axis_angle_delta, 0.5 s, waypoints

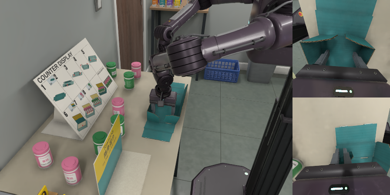R 473 -147 17, 0 0 -100, -100 3 0, 13. L 433 81 15, 0 -16 -99, 100 -2 0, 76. Base. Camera 295 965 712, 20 -80 -57, -97 -24 0

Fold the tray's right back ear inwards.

right position: -1.5 6.3 0.3; rotation: -0.09 0.99 0.11 0.2; gripper: 1.3
left position: 0.0 0.1 -1.0; rotation: -0.95 -0.28 0.13 0.3
base: 0.0 0.0 0.0
